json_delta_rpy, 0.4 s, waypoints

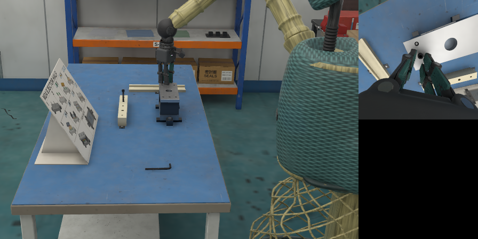R 687 -317 137, 0 0 -100, 40 92 0, 20. Base. Camera 320 1801 922, 13 -90 -42, -99 -16 3

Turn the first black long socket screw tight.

{"arm": {"position": {"x": -1.0, "y": 14.0, "z": -0.4}, "rotation": {"roll": 0.0, "pitch": 0.0, "yaw": 53.3}}}
